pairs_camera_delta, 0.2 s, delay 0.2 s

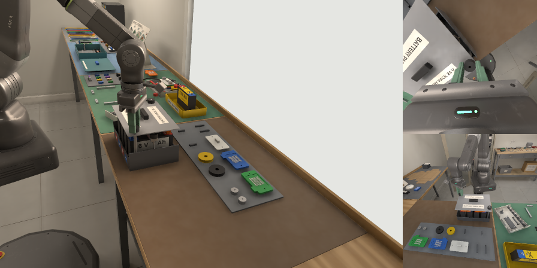R -210 -22 897, -8 88 48, -14 46 -88, 27. Base. Camera 1433, 8 -87 -48

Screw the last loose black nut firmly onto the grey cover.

position x=-1 y=+5 z=+2 rotation rx=-1.1 ry=+11.2 rz=+5.5 grip=-26
